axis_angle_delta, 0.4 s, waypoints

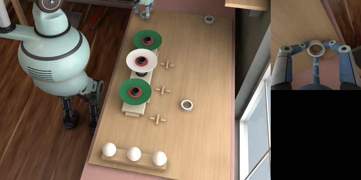R 344 -356 29, 0 0 -100, 89 45 0, 47, tips 0 -30 146, 28 16 146, -27 16 146. Base. Camera -1001 -625 1187, 57 14 -81, 23 -97 -1

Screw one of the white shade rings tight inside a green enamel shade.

position: -1.1 -0.3 2.5; rotation: -0.02 -0.02 1.00 2.0; gripper: 3.1; thumb: 0.0 1.4 -0.5; index: -1.8 -1.0 -0.7; middle: 1.8 -1.1 -0.7
